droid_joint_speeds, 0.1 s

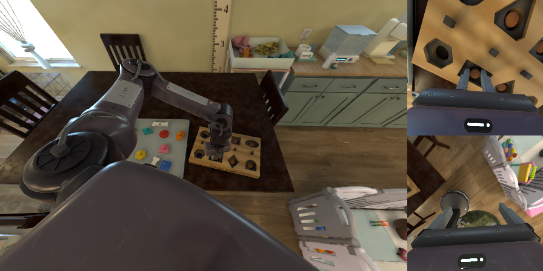R joints -15 131 8 107 -66 34 123, 431 -409 301, 0 0 -100, 0 -100 0, 110. L joints 83 42 -111 108 -67 -13 22, 403 165 40, 0 0 -100, 74 -67 0, 26. Torso joints 885. Base. Head 35 55. Camera 115 40 670, 47 33 -82, 57 -82 0

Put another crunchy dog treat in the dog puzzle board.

[0.00, 0.00, 0.00, 0.00, 0.00, 0.00, 0.00, 0.00, 0.04, 0.03, 0.02, 0.06, -0.05, 0.02, 0.03, 0.75, 0.001, 0.000, 0.000, 0.00, 0.00, 0.00]
